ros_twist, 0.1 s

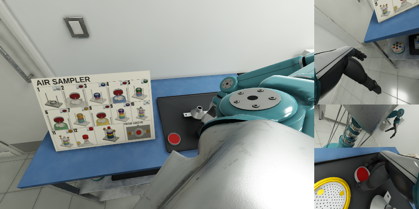R 127 -440 872, 0 0 -100, 24 97 0, 58, tips 15 9 125, 21 82 125, 4 83 125. L 364 196 892, -6 0 -100, -100 0 6, 96, tips 15 12 123, 21 -106 124, 4 -106 125. Base. Head -53 46. Camera 118 -64 1361, 42 -55 -72, -80 -61 0

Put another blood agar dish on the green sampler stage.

right_twist: {linear: {x: 0.000, y: 0.000, z: 0.000}, angular: {x: 0.00, y: 0.00, z: 0.00}}
right_gripper: {position: 0.051}
right_thumb: {thumb_x: 0.000, thumb_y: 0.014, thumb_z: 0.000}
right_index: {index_x: 0.000, index_y: -0.018, index_z: 0.000}
right_middle: {middle_x: 0.000, middle_y: -0.018, middle_z: 0.000}
left_twist: {linear: {x: 0.000, y: 0.000, z: 0.000}, angular: {x: 0.00, y: 0.00, z: 0.00}}
left_gripper: {position: 0.096}
left_thumb: {thumb_x: 0.000, thumb_y: 0.000, thumb_z: 0.000}
left_index: {index_x: 0.000, index_y: 0.000, index_z: 0.000}
left_middle: {middle_x: 0.000, middle_y: 0.000, middle_z: 0.000}
cmd_vel: {linear: {x: 0.000, y: 0.000}, angular: {z: 0.00}}
head: {pan: 0.00, tilt: 0.00}
